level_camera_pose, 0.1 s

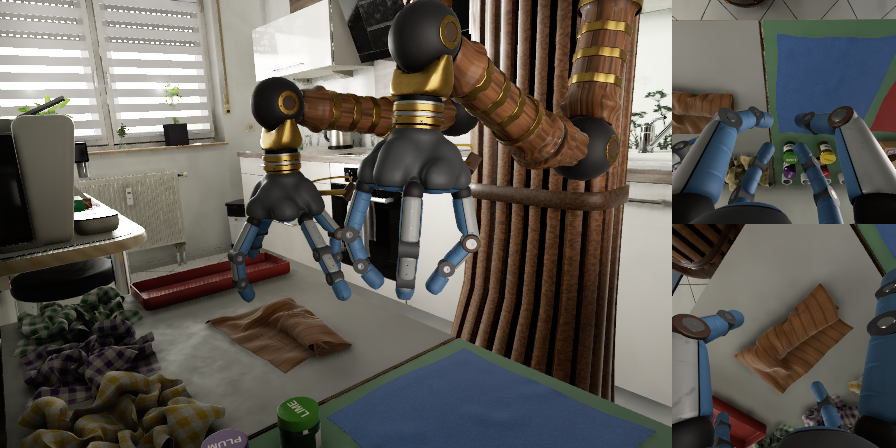R -88 251 725, 0 100 0, -81 0 -58, 144, tips 0 -86 179, 146 0 157, 0 78 179, -145 0 158. L 75 191 537, -11 99 -8, 98 10 -15, 50, tips 0 35 179, 34 0 179, 0 -35 179, -35 0 179. Base. Camera 1100, -1 22 98, 100 5 0
R478563431500600500419500442144t500500500i500500500m500500500r500500500 L519548384489599492598510485050t500500500i500500500m500500500r500500500 B500500500

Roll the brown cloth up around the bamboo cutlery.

R478563431500600500418500442126t500508500m500488500
